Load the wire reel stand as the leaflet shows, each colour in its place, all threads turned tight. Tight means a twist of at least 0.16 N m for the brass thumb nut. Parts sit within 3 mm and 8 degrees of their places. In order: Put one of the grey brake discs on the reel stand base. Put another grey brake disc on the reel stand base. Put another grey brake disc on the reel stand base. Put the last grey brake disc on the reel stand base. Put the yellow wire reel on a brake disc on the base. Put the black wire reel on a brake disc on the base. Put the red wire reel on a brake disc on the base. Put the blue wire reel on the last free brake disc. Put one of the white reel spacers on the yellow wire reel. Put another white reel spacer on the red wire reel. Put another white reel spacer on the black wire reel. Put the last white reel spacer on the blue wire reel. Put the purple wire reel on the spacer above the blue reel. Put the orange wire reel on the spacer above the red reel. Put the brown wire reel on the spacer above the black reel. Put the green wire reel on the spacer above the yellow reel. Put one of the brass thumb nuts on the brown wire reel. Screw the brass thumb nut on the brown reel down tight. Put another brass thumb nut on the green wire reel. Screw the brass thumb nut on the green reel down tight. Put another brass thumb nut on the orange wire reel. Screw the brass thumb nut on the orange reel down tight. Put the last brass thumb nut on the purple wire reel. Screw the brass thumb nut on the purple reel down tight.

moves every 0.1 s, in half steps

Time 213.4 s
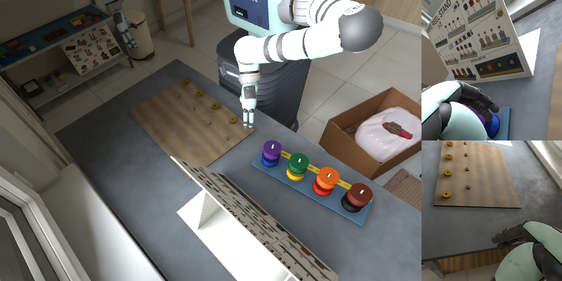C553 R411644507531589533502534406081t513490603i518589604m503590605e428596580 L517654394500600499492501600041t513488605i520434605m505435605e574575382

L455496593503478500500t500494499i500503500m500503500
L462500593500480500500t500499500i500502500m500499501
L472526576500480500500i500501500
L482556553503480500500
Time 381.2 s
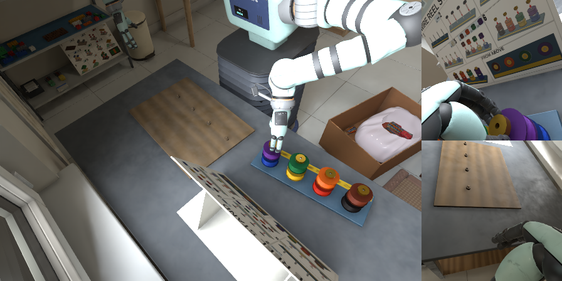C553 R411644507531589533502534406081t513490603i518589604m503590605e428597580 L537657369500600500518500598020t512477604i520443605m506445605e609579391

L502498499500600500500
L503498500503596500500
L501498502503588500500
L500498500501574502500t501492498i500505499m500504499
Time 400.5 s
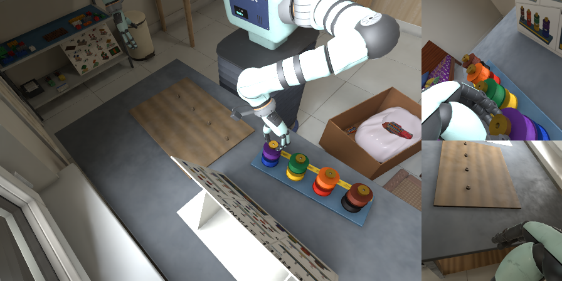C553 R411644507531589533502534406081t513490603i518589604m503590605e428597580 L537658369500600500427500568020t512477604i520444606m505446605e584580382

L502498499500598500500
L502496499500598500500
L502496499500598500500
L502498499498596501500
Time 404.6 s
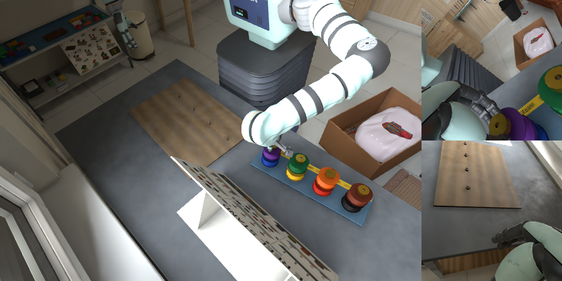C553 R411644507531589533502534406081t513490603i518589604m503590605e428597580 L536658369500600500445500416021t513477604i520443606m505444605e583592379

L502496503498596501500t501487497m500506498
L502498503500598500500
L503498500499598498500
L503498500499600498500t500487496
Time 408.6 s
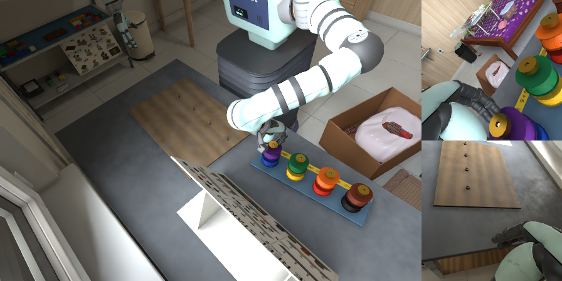C553 R411644507531589533502534406081t513490603i518589604m503590605e428597580 L536658369500600500416500446031t513483604i520438605m506439605e579589379

L503498500500492500500t500495500i500504500m500505500
L501496502t500496500i500504500m500505500
Lt500497500i500504500
Lt500499500i499500500m500501500
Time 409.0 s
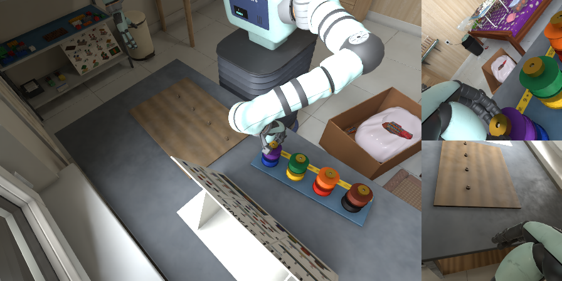C553 R411644507531589533502534406081t513490603i518589604m503590605e428597580 L536658369500600500418500443022t513478604i521442605m506444606e580589379

Lt500495499i499502500m500502499
L501498502500518500500t501489497i499505499m500505498
L501498502500554500500t502481494i499509497m499509496
L504498502500582500500t502478492i499511496m499510495
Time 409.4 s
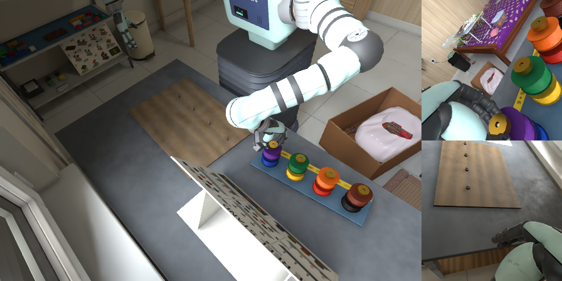C553 R411644507531589533502534406081t513490603i518589604m503590605e428597580 L537658369500600500405500468019t513476604i520442605m505445605e578587380

L504496502500590500500t502477491i498513496m499512495
L503496500500590500500t502477491
L504496499500590500500
L504496499500580500500i499514496
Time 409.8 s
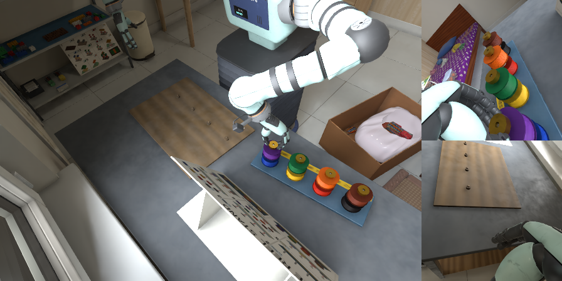C553 R411644507531589533502534406081t513490603i518589604m503590605e428597580 L537658369500600500407500536018t513476604i520443605m504446604e580582381

L503496500500556500500
L503496500498540501500
L502496499498534501500
L502496499500532500500t501479492i498512497m501508497
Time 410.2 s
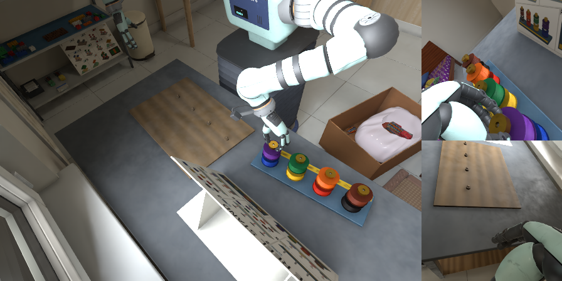C553 R411644507531589533502534406081t513490603i518589604m503590605e428597580 L537658369500600500423500563018t514476604i521443605m504447604e584580382

L502496499500534500500
L500496497500534500500t500477491i497513496m501509496
L500496497500534500500
L500496497500534500500
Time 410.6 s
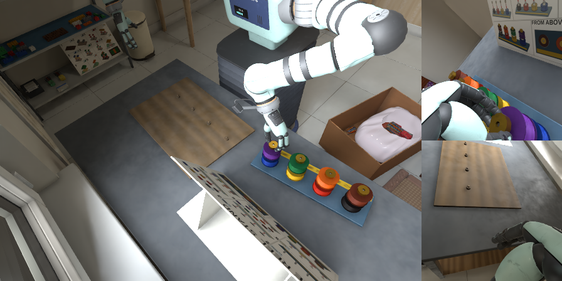C553 R411644507531589533502534406081t513490603i518589604m503590605e428597580 L537658369501600500442500581018t516476604i520443605m505447604e588579383

L499496498501534502500
L498496497500536503500t496476491
L498496497498536501500
L498496497500534500500
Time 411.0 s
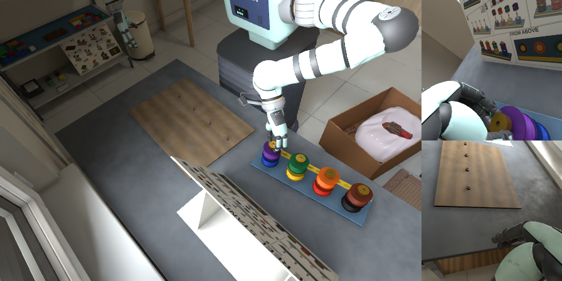C553 R411644507531589533502534406081t513490603i518589604m503590605e428597579 L538658369500600500465500594018t517476604i520442605m504447604e594579384

L498496497500534500500
L498496497498536501500t494477491m501508497
L496496498498536501500
L496496498500536500500t491476490
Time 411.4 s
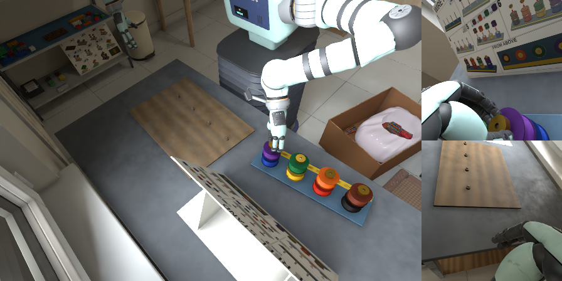C553 R411644507531589533502534406081t513490603i518589604m503590605e428597579 L537658369500600500491500600018t518476604i519444605m505446605e600579387

L500496500501536502500
L503496500501536502500i500510497m500510496
L503498500500536500500
L501498502500536500500t488476490
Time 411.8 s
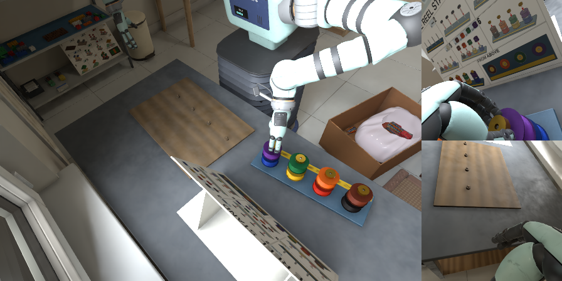C553 R411644507531589533502534406081t513490603i518589604m503590605e428597580 L537658369501600500518500598018t519476604i520444605m504446605e607579390

L501496502501536502500
L500496500500536503500
L499498498498536501500
L497498500500534500500t496487496i499507498m501505498
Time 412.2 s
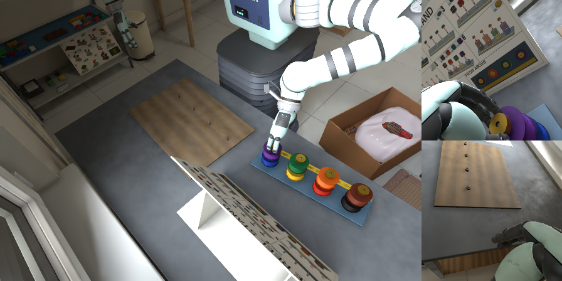C553 R411644507531589533502534406081t513490603i518589604m503590605e428597579 L538658368500600499542500591015t507474603i521443605m504448604e614580394

L497496500500532500500t500498500i500501500m500499500
L497496502500528500500t507503501i500499500m500496501
L495496504501526502500t505503500i500498500m500495501
L497496502501522502500t503503500i500498500m500496501
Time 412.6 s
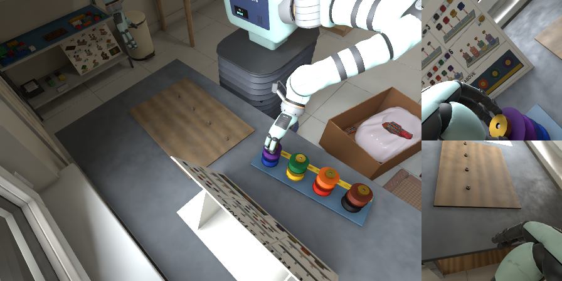C553 R411644507531589533502534406081t513490603i518589604m503590605e428597579 L537658368500600500561500580023t510479604i521442605m504445605e617580396

Lt502502500i500497500m500497500
L503498500500502500500t502508500i500492500m500492500
Lt502509500i499494500m501492500
Lt501506500
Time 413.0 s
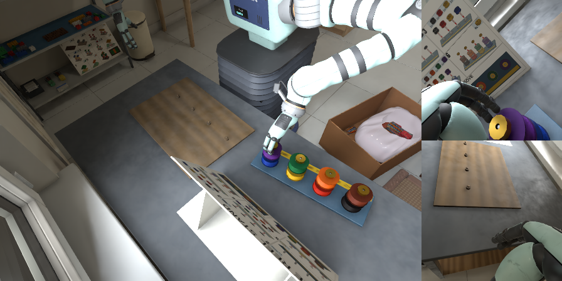C553 R411644507531589533502534406081t513490603i518589604m503590605e428597580 L537658368500600500563500578037t513486604i521435605m505437605e618580397

Lm501497500
Lt500499500
hold
L504498502
hold
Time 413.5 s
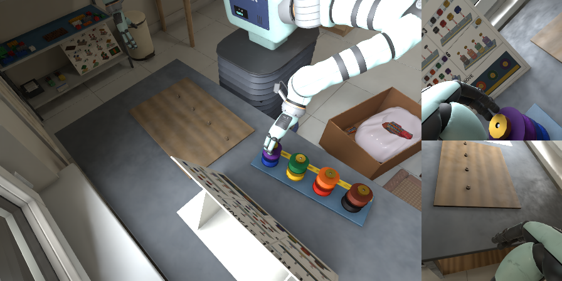C553 R411644507531589533502534406081t513490603i518589604m503590605e428597580 L538658368500600500563500578038t513486604i520435605m505435605e618580397

hold
hold
L501476504t500506500i500495500m500495500
L500450507t500507500i500493500m500493500
L502426516
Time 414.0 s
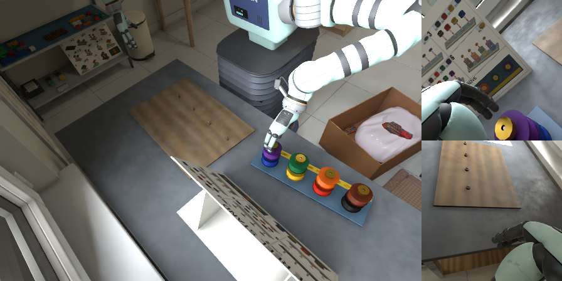C553 R411644507531589533502534406081t513490603i518589604m503590605e428597580 L537653369500600500562500578046t513490604i520431605m505431605e620579399

L502412523
L502412526e523506521
L501420524
L500436520
